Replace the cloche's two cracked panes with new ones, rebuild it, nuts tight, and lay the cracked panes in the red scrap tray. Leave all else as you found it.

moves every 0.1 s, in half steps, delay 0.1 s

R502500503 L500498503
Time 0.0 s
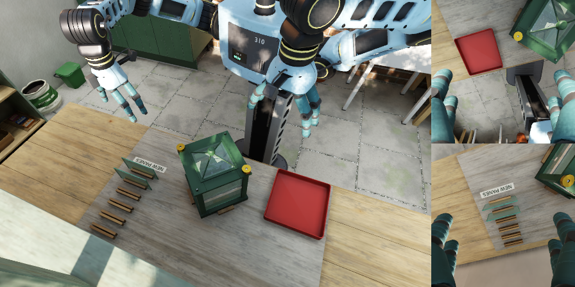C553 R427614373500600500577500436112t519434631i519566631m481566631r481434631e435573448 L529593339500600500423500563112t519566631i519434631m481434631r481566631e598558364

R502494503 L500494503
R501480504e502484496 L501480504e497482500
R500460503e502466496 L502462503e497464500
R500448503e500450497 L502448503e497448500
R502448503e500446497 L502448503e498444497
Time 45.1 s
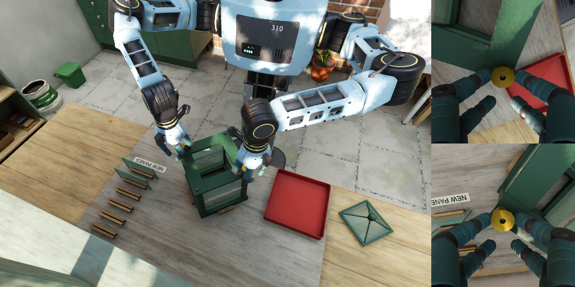C553 R461648355500600500592500462023t519480632i519520631m481517631r481484631e431578424 L516648335500600499565500576024t518520632i519480632m481484631r481516631e590586355

R526500501500342500500t500513495i500478491m500483493r500517493 L510500524500342500500t500485494i500521491m500517492r500484492e504486502
R527498507500340500500 L505498525500340500500r500487494e500480504
R523498512500338500500t500514495i500479491r500509496 L499498526500338500500
R521498516500338500500r500507497e497508502 L495498526500338500500i500521492m500507497r500494497
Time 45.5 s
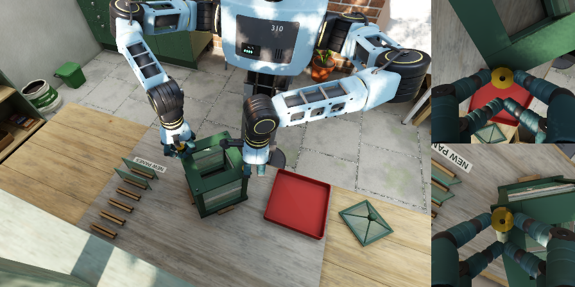C553 R465648355500600500591500541020t519481631i519517631m481506627r481494627e431580423 L517648338501600500489500599020t518517631i519481631m481495626r481507627e591583355

R518498519500338500500e492508507 L491498524500338500500
R514498524500338500500e491508508 L487498521500338500500
R508498525500338500500e488510512 L482498517500338500500
R505498527500338500500e486510515 L479498512500338500500
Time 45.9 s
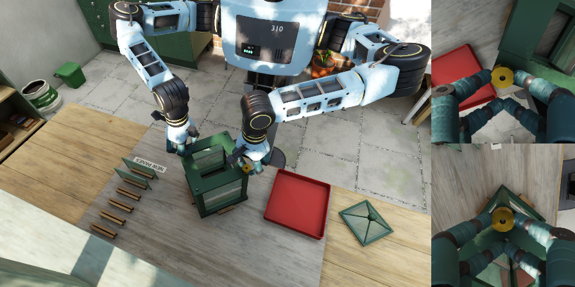C553 R467648357500600500530500595019t519482631i519518631m481507627r481495627e430582424 L515648341501600500418500558020t518517631i519481631m481495627r481507627e589580356

R499498526500338500500 L479498508500338500500
R495498526500338500500 L479498503500338500500
R488498523500338500500 L478498499500338500500
R486498520500338500500 L480498493498338501500e468484509
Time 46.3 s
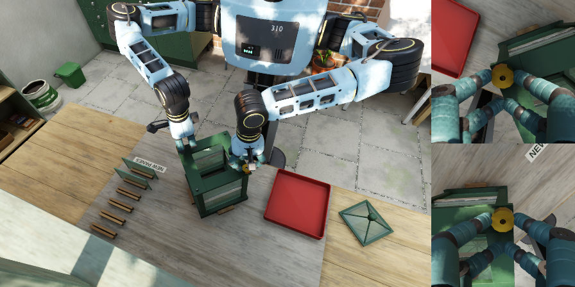C553 R467648361500600500448500586019t519482631i519518631m481507627r481495627e427583427 L511648342501600501403501477020t518518631i519481631m481495627r481507627e585578357

R481498516500338500500 L481498488498338501500e469482511
R479498512502338499500 L486498485500338500500
R478498506502338499500 L489498481500338500500
R478498501500338500500e494512506 L495498480500338500500
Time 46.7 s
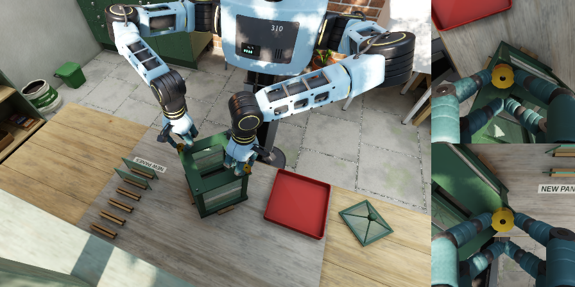C553 R463648363500600500402500518019t519482631i519518631m481507627r481495627e425586429 L508648339500600500453500412020t518518631i519481631m481495627r481507627e581575359

R479496496500338500500e498506501 L501496478500338500500
R479496492499338498500e501504497 L506496478498338501500
R483496487500338500500 L511494480500338500500
R485494483500338500500 L515494482500338500500
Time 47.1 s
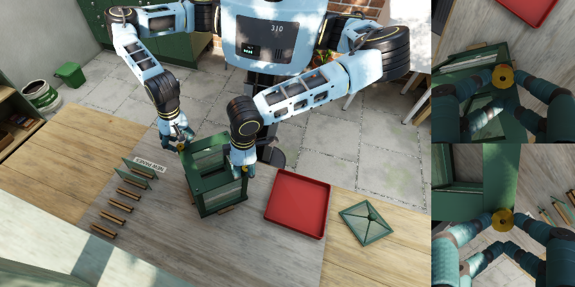C553 R460648362500600500421500439019t519482631i519518631m481507627r481495627e424587430 L508648336500600500534500406020t518518631i519482631m481495627r481507627e579573360

R491494480500338500500 L519494484500338500500
R495494480500346500500 L521494488500346500500e496474514
R498496485500386500500 L517496493500384500500
L512496497500430500500
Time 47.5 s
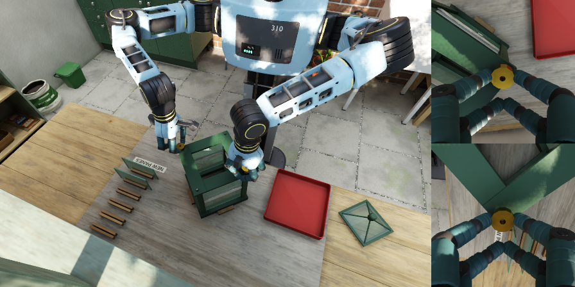C553 R458647359500600500492500400019t519482631i519518631m481507627r481495627e425588428 L511647333500600500592500462020t518518631i519481631m481495627r481507627e579569362

R501498497
L503498501
R501500502500496500500
hold
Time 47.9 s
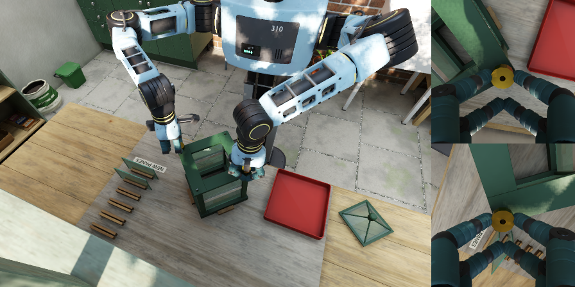C553 R458647358500600500512500401019t519482631i519518631m481507627r481495627e426589428 L512647333500600500598500482020t518518631i519481631m481495627r481507627e579568362

hold
R501498502
R501496502 L501496502
R501482502 L501482502
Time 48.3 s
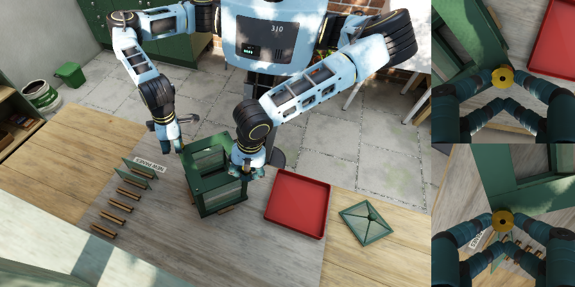C553 R458647358500600500513500401019t519482631i519518631m481507627r481495627e426589428 L512647333500600500598500482020t518518631i519481631m481495627r481507627e579568362

R501466502 L501466502
R502450503500502500500 L502450503500502500500
R504442507500506500500 L504442507500508500500
R507438512500514500500 L506442515500516500500
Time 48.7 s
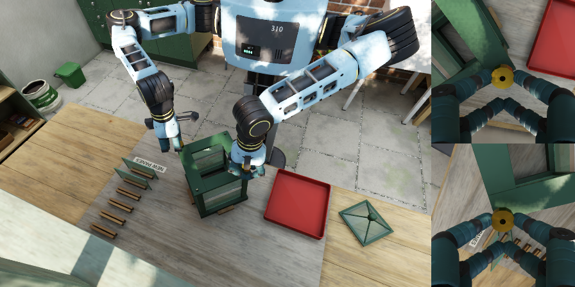C553 R458642358500600500512500401019t519482631i519518631m481507627r481495627e426587428 L512642333500600500598500482020t518518631i519481631m481495627r481507627e580566363

R510440517500524500500t499513496i501478491e502470508 L511446523500528500500
R516450528500540500500 L516466535500546500500
R522464538500556500500 L522486545500562500500
R528484548500574500500 L524508558500580500500
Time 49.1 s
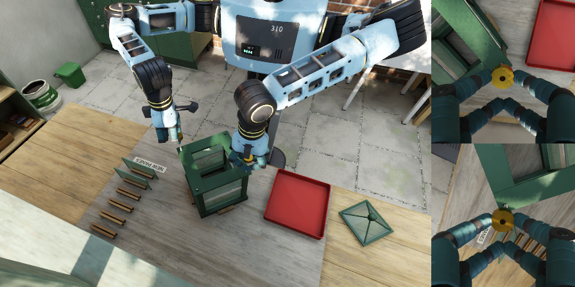C553 R459634361500600500499500400019t518482631i519517631m481507627r481495627e425582430 L513635336500600500594500466020t518518631i519481631m481495627r481507627e584563364

R531502556500586500500 L529520564500592500500
R534526561500596500500 L530528571500600500500
R536548565500600500500 L531532572500602500500
R537572567502602499500e483516526 L531532572500604500500
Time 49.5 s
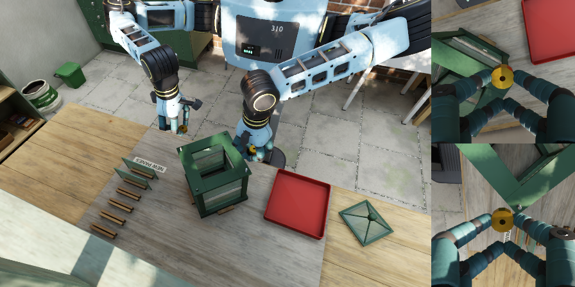C553 R463635369500600500456500410019t518482631i519517631m481507627r481495627e423583435 L516638345499600500568500427020t518518631i519481631m481495627r481507627e590564363

R537592567502604499500e484522524 L531536572502604499500
R538606568502604499500e484526521 L531552572502604499500
R536614569500604500500 L530574571502600499500
R536616569500604500500 L527608561500586500500
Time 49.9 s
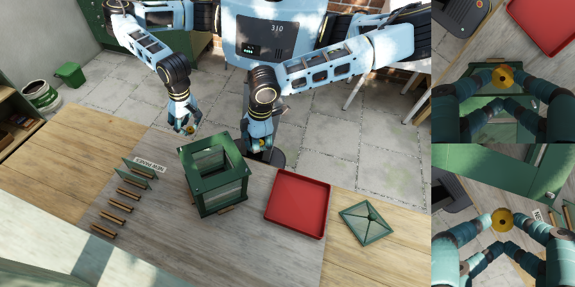C553 R468649379500600500416500446019t518482631i519517631m481507627r481495627e420586438 L521644356500600500520500402020t518518631i519481631m481495627r481507627e594566361

R537620567500602500500 L520638551500568500500
R534630561499592498500 L513660534500544500500e460566475
R528644551499578498500 L508670521e451574476
R520646537499554498500 L506666510500512500500e447578480
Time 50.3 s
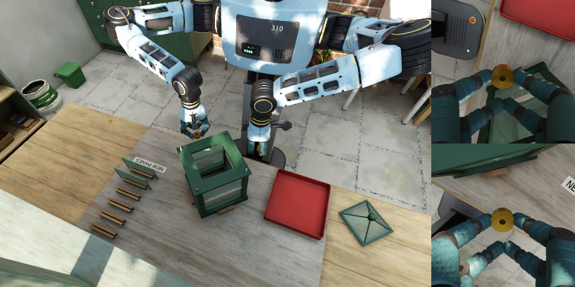C553 R473668388500600500400500495019t518482631i519517631m481507627r481495627e419594438 L523665363500600500485500401020t518517631i519481631m481495627r481507627e589576358

R513640522500532500500 L504654507e457588481
R507620512 L505628504t501487496i499521491e470588485
R504596507 L504602502e484578489
R503570505 L503576501e493564492
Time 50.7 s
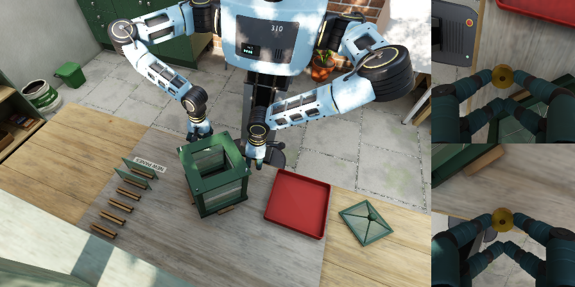C553 R475689392500600501401500513019t518482631i519517631m481507627r481495627e421602434 L523688364500600500481501402020t519518631i519481631m481495627r481507627e584588355

R502548503 L503554501e495548496
R502528503 L501532502e501534497
R501514502 Le503520498
hold
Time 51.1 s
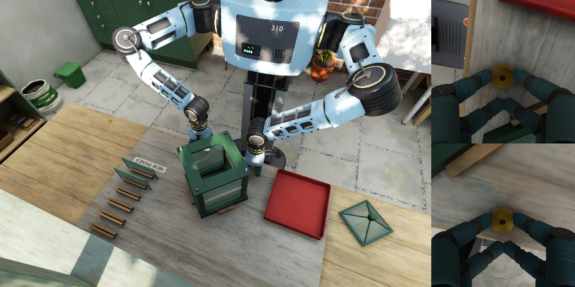C553 R475696392500600500401500513019t518482631i519517631m481507627r481495627e422605433 L523696364500600500482500402020t519518631i519481631m481495627r481507627e583595354

L503500501
hold
hold
Rt501510497i500484494m500495498r500505498 Lt499490497i500516494m500505498r500495498
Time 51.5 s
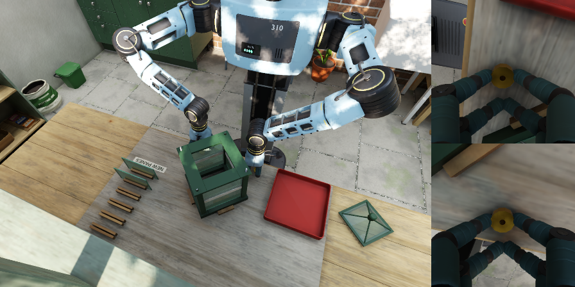C553 R475697392500600500401500514019t518482631i519517631m481507627r481495627e422605433 L524697364500600500482500402020t519518631i519481631m481495627r481507627e584595354

R501498502t500503499i500494498m500498499r500502499 L501496502t500497499i500506498m500502499r500498499
R501494502t500499500i500501500m500501500r500499500 L501494502t500501500i500499500m500499500r500501500
R501490502t500497500i500503500m500503500r500497500 L501488502t500503500i500497500m500497500r500503500
R503474501t500495500i500505500m500505500r500495500 L501474502t500505500i500495500m500495500r500505500
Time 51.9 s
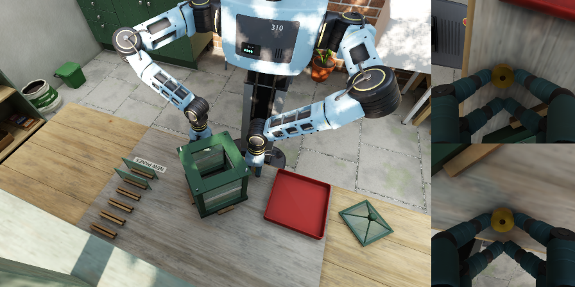C553 R475696392500600500401500513023t518480631i519519631m481508627r481493627e422605433 L524696364500600500482500402024t519520631i519479631m481493627r481508627e584595354

R503454501t500483500i500517500m500521503r500478503 L503458501t500510500i500491500m500485503r500514503
R503424501t500486500i500515500m500522504r500477504 L503438498500502500500t500507500i500494500m500483504r500515504
R503394501t500491500i500511500m500520503r500479503 L508426493500506500500t500504500m500485503r500513503
R503366501m500512501r500488501 L512414488500514500500r500508502
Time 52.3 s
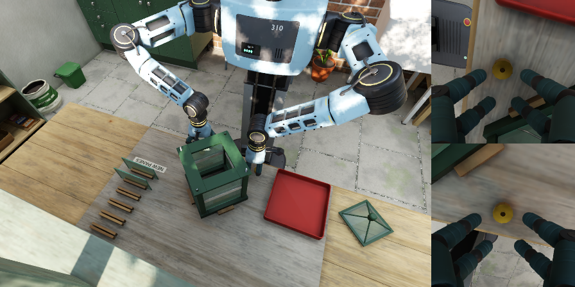C553 R475687392500600500401500514051t518466631i519533631m481527631r481473631e421601435 L524689364500600500481500402039t519528631i519473631m481479630r481522630e587591354

R502344499500502500500e489432529 L518408480500522500500m500495501r500505501e541448506
R503332494500510500500r500496500e497428523 L529396462502540499500m500497501
R506328483501522502500 L539384444502556499500
R511334463503544501500 L550372427502572499500
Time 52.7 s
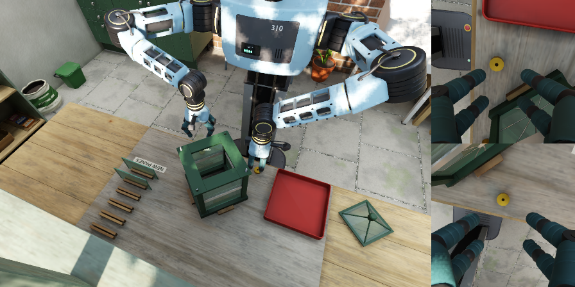C553 R475663391500600499402500518052t518466631i519534631m481533631r481467631e419591440 L527674359500600500465500406039t519528631i519472631m481474631r481526631e595582355

R515348443504564502500 L558366417500582500500r500501500
R519378426504582502500 L563362410500586500500
R522408415505592504500e547450430 L563364410500588500500
R523434412505598504500e551458428 L560372416500582500500
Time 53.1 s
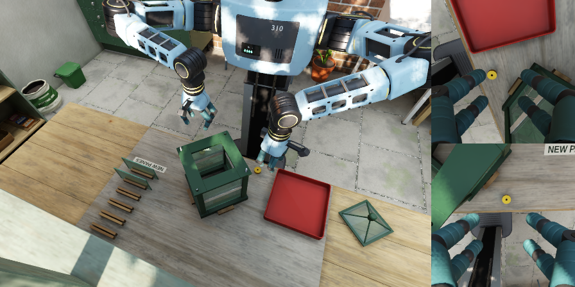C553 R477643381499600501415498552052t518466631i519534631m481533631r481466631e423582434 L536653346499600500429500430039t519528631i519472631m481473631r481527631e609577359

R522452411503598505500e555464428 L552388427500574500500
R518472420502592503500 L541410443499558498500
R515494431502578503500 L530434459499542498500
R511526452501556502500 L519460477499526498500
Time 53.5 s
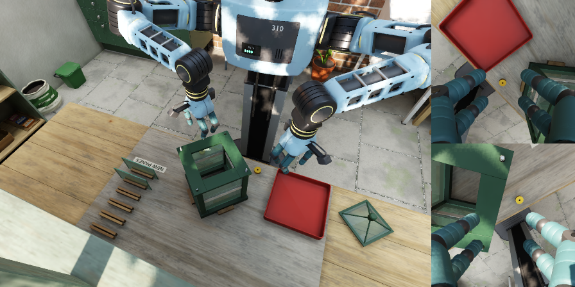C553 R480638368498600505449495586052t518466631i519534631m481533631r481466631e432578424 L543638336500600500409500458039t519528631i519472631m481473631r481527631e615575362

R506554471500536500500
R504570486
R501572497
R501560502498502501500 L499498503
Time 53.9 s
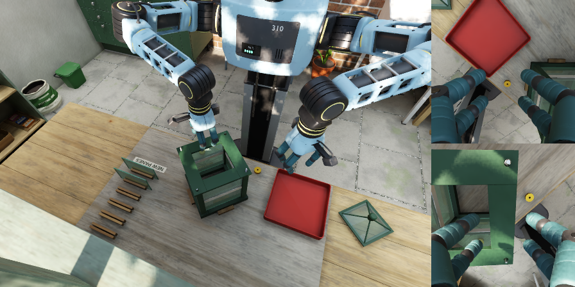C553 R481646364499600506463494593052t518466631i519534631m481533631r481466631e434581420 L545636334500600500407500463039t519528631i519472631m481473631r481527631e616574362

R500544504
R500526504
R499514503
hold
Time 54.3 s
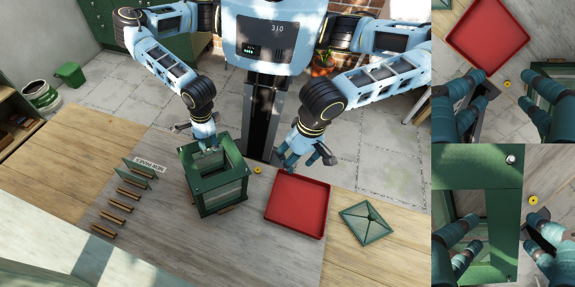C553 R481652364498600505463494593052t518466631i519534631m481533631r481466631e434583419 L545636334500600500407500463039t519528631i519472631m481473631r481527631e616574362

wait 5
L499498503
hold
hold
Rt500512500i500488500m500488501r500512501 L499500503
L499500503
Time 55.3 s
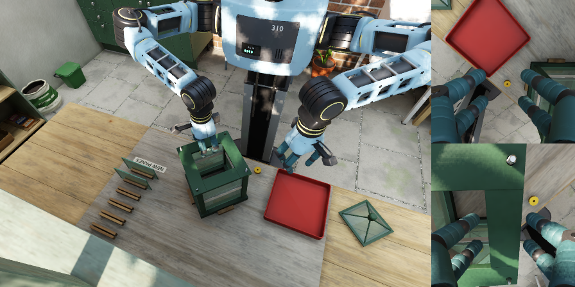C553 R481652364498600505463495593049t518468631i519533631m481532631r481467631e434584419 L544636334500600500407500463039t519528631i519472631m481473631r481527631e616574362

Rt500512499i500488499m500488500r500512500
Rt500502499i500496499m500496499r500503499
Rt500509497i500485495m500485495r500513495
Rt500517494i500474490m500474489r500525490
Rt500520492i500469486m500469486r500530487
Ri500470487
hold
Rr500528488
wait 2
R502496503497500499500
R500494504492500498500
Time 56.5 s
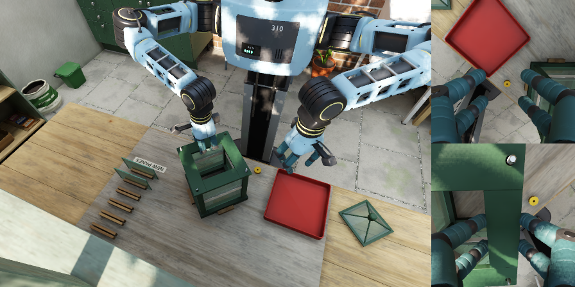C553 R481653364498600505463495593032t518476630i519524631m481524631r481476631e433584419 L544636334500600500407500463039t519528631i519472631m481473631r481527631e616574362

R501484506491500496500
R499470505491500496500
R500460504
R500454504495500499500
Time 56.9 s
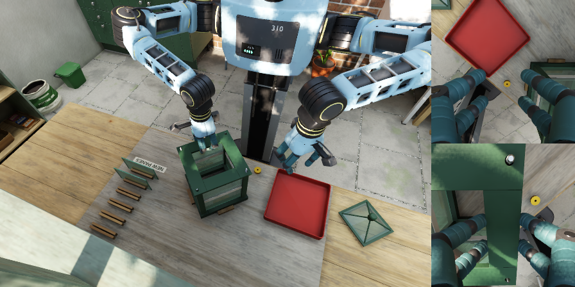C553 R481651364500600501463499593032t518476630i519524630m481524631r481476631e432583421 L544636334500600500407500463039t519528631i519472631m481473631r481527631e616574362

R500456504
hold
hold
hold
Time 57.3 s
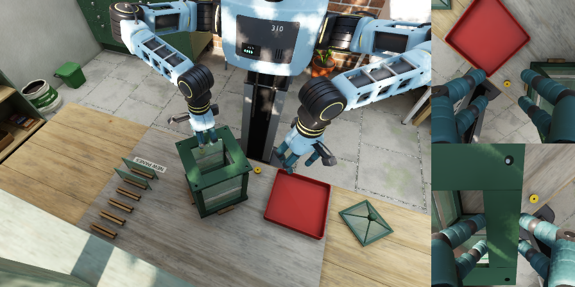C553 R481645365500600500463500593032t518476630i519524630m481523630r481476631e431581422 L544636334500600500407500463039t519528631i519472631m481473631r481527631e616574362

hold
R501496502
hold
R498488504 L493498509t500495500i500505500m500505500r500495500
R492472507496498498500 L477496516
R472464516496494498500e484486528 L451494531t500495500i500505500m500505500r500495500
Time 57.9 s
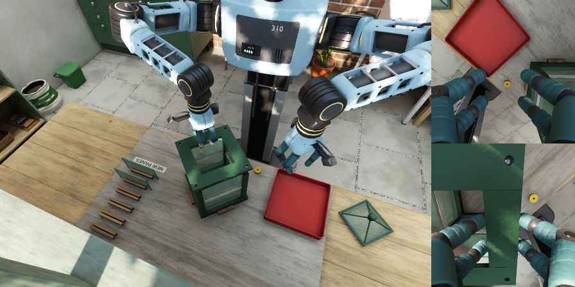C553 R481644365500600501463499593032t518476630i519524630m481523630r481476631e431580423 L544636335500600500407500463035t519525631i519474631m481475631r481525631e615574362

R445466532496486498500 L422490546t500495500i500506500m500505500r500495500
R411476550497478499500 L395488562t500496499i500506499m500505499r500495499e408478489
R380486564497470499500i500472488m500472488r500529487 L372486575t500497500i500503500m500502500r500497500e387476492
R358492574497466499500 L360488582t500495499i500507498m500508498r500492498e373478498
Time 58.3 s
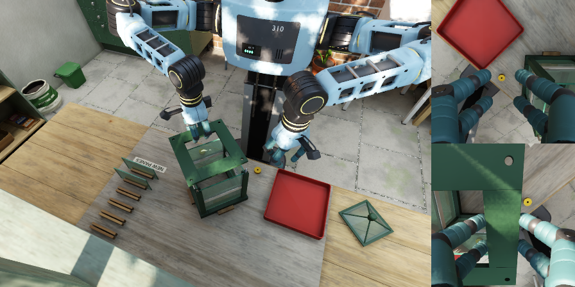C553 R473640369501600500456500590032t518476630i519524630m481523630r481476631e425580432 L532635340500600500407500463023t519520631i519480631m481481631r481520631e603571360

R348494580497462499500 L357496584t499500500i500500501m500500501r500500501e367488502
R345498584498460501500 L375518576t500501500i500499500m500499500r500501500e377502505
R345498584498460501500 L403548559r500503501e400516503
R348508585500460500500 L438576541m500498500
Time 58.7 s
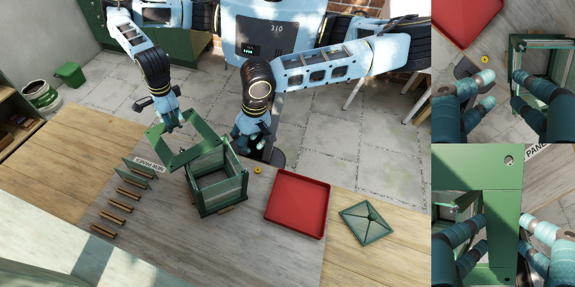C553 R449640380501600499440501580032t518476630i519524630m481523630r481476631e416585452 L511635352501600500407501463021t519519631i519482631m481482631r481518631e585570360

R350522581500460500500 L468596521
R357544580500462500500 L489600509
R362568574498464501500 L499596503
R374592569498466501500 L502578503
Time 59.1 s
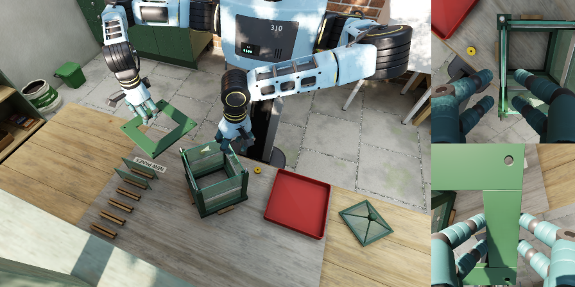C553 R426644391501600499425501566032t518476630i519524630m481523630r481476631e414592469 L505649355501600500407501463023t519519631i519481631m481481631r481519631e579576359

R385612565498470501500 L504558502
R394626560501472502500 L504536502
R399632557499474503500 L505520501
R406632553498476501500
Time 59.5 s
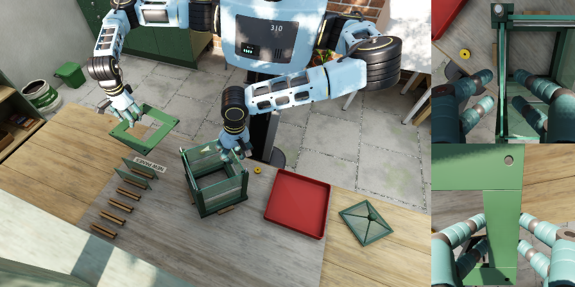C553 R408661400501600500415501553032t518476630i519524630m481523630r481476631e415597476 L504658355500600500407500463023t519519631i519481631m481481631r481519631e578579358

R415624550498478501500
R429608542498482501500 L503500501
R449590532498486501500
R467576522498490501500
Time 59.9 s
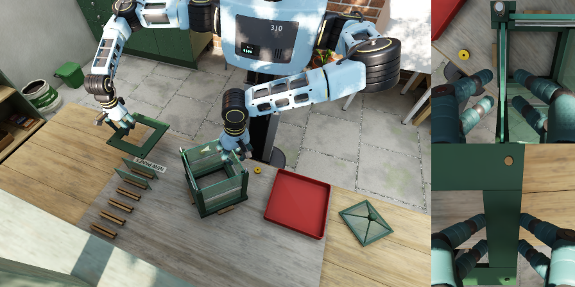C553 R395680406501600500410501543032t518476630i519524630m481523630r481476631e415600476 L504659355500600500407500463023t519519631i519481631m481481631r481519631e578580358

R482566513e493506469
R492562507
R498560504
R502554503
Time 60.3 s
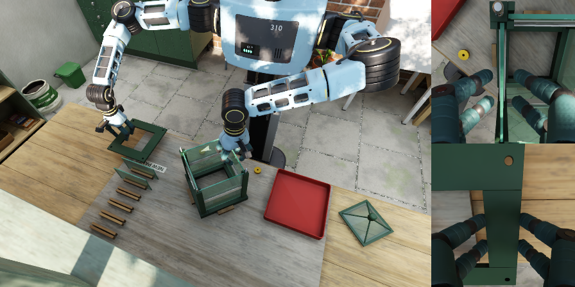C553 R391691408500600500408501540032t518476630i519523630m481523630r481476631e414601472 L504659355500600500407500463023t519519631i519481631m481481631r481519631e578579358

R504544502
R504530502
R504516502
hold
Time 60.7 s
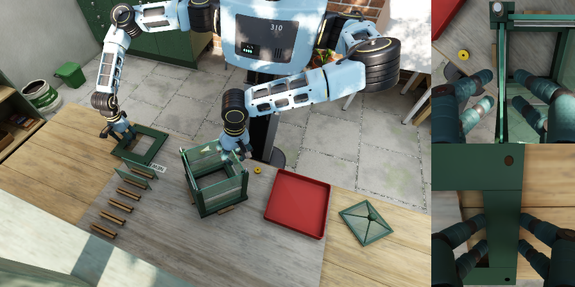C553 R391699408500600500408500540032t518476630i519523630m481523630r481476631e414602469 L504659355500600500407500463023t519519631i519481631m481481631r481519631e578579358

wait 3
R503496501
L505498501
hold
Ri500473489r500530486
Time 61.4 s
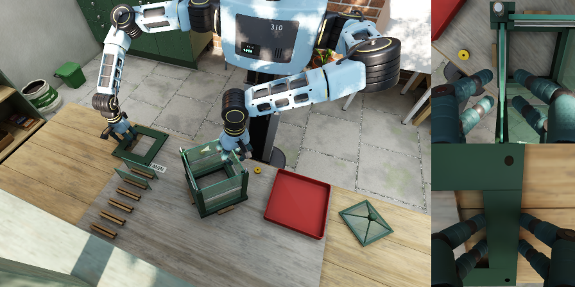C553 R391699408501600500408501540032t518476630i519524630m481523630r481476631e414602469 L505659355500600500407500463023t519519631i519481631m481481631r481519631e578579358

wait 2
R503498501500500500500t500510498i500486496m500485496r500516495 Lt500496500i500504500m500505500r500495500
R503496501t500499500i500499500m500499500r500499500
R503494501t500498500i500502500m500502500r500498500 Lt500496500i500504500r500495500
R503488501t500496500i500504500m500504500r500496500 Lt500496500i500504500m500505500r500495500
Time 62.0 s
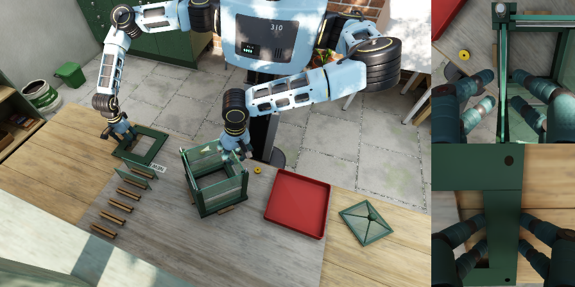C553 R391699408500600500408500540034t518474631i519525631m481525631r481474631e414602469 L505658355500600500407500463017t519516631i519483631m481485631r481515631e578579358

R503474501t500493500i500509500m500509500r500492500 Lt500496500i500504500m500505500r500495500
R503456501t500492500i500509500m500509500r500492500 Lt500496500i500504500r500495500
R509426499500504500500t500495500i500506500m500507500r500494500 Lt500496500i500504500m500505500r500495500
R518400494500508500500m500503500 Lt500496500i500504500m500505500r500495500
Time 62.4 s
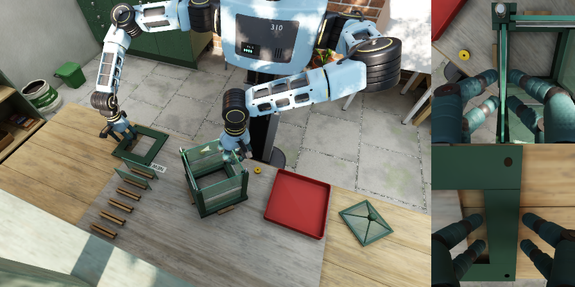C553 R391695408500600499408501540049t518467631i519532631m481532631r481467631e414601471 L505659355500600500407500463008t519512631i519488631m481489631r481510631e578579358

R540376481500520500500r500499500 Lt500496500i500504500m500505500r500495500
R562366471502534499500 Lt500496500i500504500m500501500r500499500
R589372455502552499500 L504498500t500495500i500505500m500500499
R611386444502564499500 L504494500t500499500i500501500m500503499r500496499
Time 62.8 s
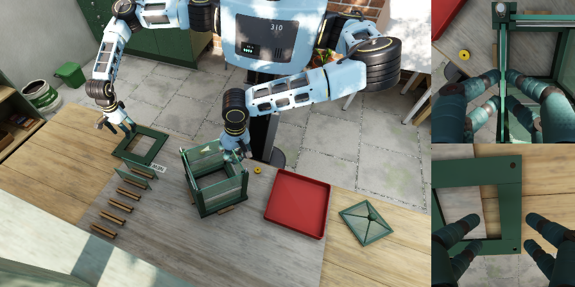C553 R397678405500600499413501550051t518466631i519534631m481534631r481466631e415599477 L505658355500600500407500463001t519508631i519491631m481491632r481508632e578579358

R628402434502574499500 L503480501t500491495i500515493m500518492r500482491
R638414431502580499500e493472444 L503460501t500482488i500527482m500530481r500469480e501496502
R643420428502584499500e494464427 L503432501t500476484i500535474m500537473r500463472e508470509
R645424427500584500500 L503408501
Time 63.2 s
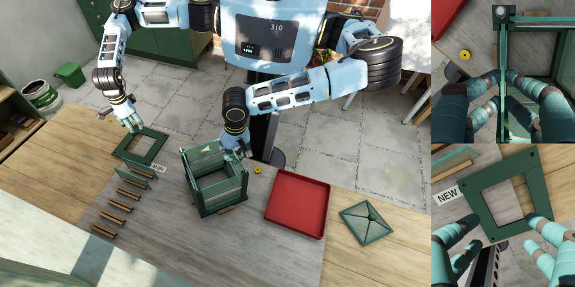C553 R415663395500600499438501578051t518466631i519534631m481534631r481466631e414595470 L505655355500600500407500463000t519506630i519493631m481493631r481506631e579578358

R646426428500584500500 L503390501t500478486i500533475
R648426427500584500500 L504384502m500535474
R648426427500584500500 L507382500500498500500
R648428425501586497500e528446382 L512386497
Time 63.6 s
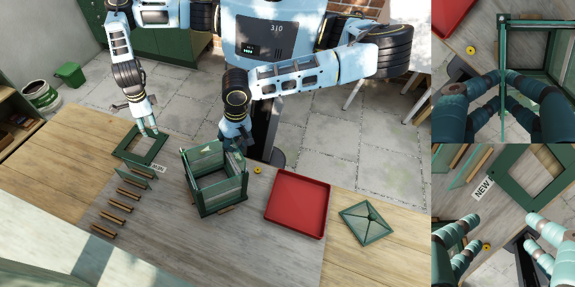C553 R437652385499600499477500597051t518466631i519534631m481534631r481466631e415589456 L505640355500600500407500463000t519506630i519493630m481494631r481506631e581571360

R651432425499586498500 L533398485500490500500
R653438424499588498500 L559416470500484500500
R654448423499588498500 L596450451500474500500
R658460421499590498500 L627486435500466500500
